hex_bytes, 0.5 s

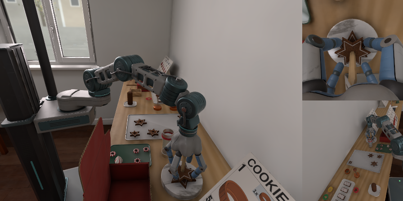R 129 469 428, 0 100 0, 76 0 -65, 74, tips 0 -47 157, 47 0 157, 0 47 157, -47 0 157. Base. Camera 540, 1 42 91, 100 -2 0

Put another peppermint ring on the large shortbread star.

7E470C39374D825801B4680087180178A8007FA8007847F487C8007F4800800800
